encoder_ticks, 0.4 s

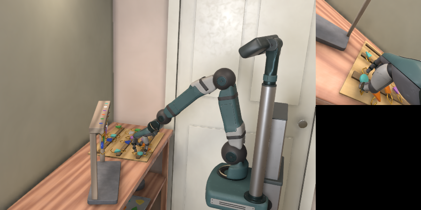R joints 5 6 128 6 0, 535 -28 40, 4 -1 -100, 100 -9 4, 22, tips 15 21 125, 15 73 126, 6 43 74. Torso joints 468. Base. Camera -97 1491 798, 32 -90 -30, -94 -34 3
2108,2119,3508,2116,2046,22,15,21,125,15,73,126,6,43,74,468,0,0,2048

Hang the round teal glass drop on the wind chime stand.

2106,2137,3517,2088,2048,0,15,28,125,15,63,126,6,44,73,468,0,0,2048
